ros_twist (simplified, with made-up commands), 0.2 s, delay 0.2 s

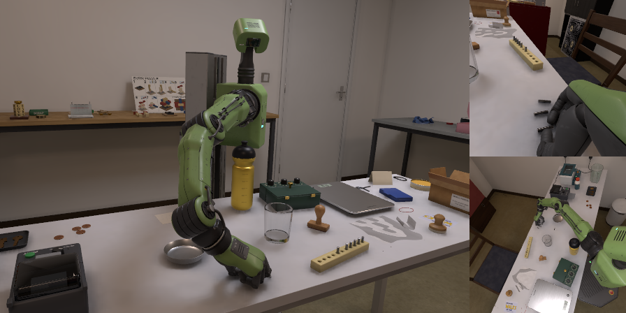R 245 -651 736, -6 41 -91, 100 6 -4, 3, tips 18 33 106, 18 60 107, 6 43 74, -10 40 66. Base. Camera 403 -1352 1196, -27 93 -24, 96 28 4

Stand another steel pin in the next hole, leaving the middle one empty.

twist: {linear: {x: 0.000, y: 0.000, z: 0.000}, angular: {x: 0.00, y: 0.00, z: 0.00}}
gripper: {position: 0.000}
thumb: {thumb_x: 0.000, thumb_y: 0.000, thumb_z: 0.000}
index: {index_x: 0.006, index_y: -0.018, index_z: -0.003}
middle: {middle_x: 0.000, middle_y: 0.000, middle_z: 0.000}
ring: {ring_x: 0.000, ring_y: 0.000, ring_z: 0.000}
cmd_vel: {linear: {x: 0.000, y: 0.000}, angular: {z: 0.00}}
